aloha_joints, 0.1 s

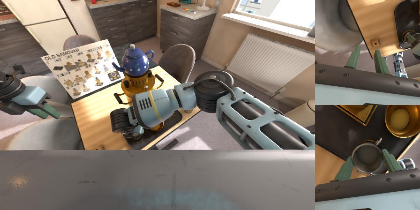R joints 99 -11 -111 90 -111 76 -64, 361 120 839, 22 -3 -98, -16 -99 0, 69. L joints 129 85 -101 130 98 -96 46, 334 384 1051, 0 0 -100, 1 -100 0, 34. Torso joints 469. Base. Head 0 54. Camera 145 0 1377, 58 0 -81, 0 -100 0
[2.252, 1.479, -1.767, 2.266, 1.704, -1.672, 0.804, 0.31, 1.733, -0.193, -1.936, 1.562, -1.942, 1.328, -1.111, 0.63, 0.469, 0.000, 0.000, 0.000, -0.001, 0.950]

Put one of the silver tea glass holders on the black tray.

[2.251, 1.479, -1.767, 2.266, 1.704, -1.672, 0.805, 0.31, 1.730, -0.193, -1.938, 1.561, -1.944, 1.326, -1.111, 0.54, 0.469, 0.000, 0.000, 0.000, -0.001, 0.950]
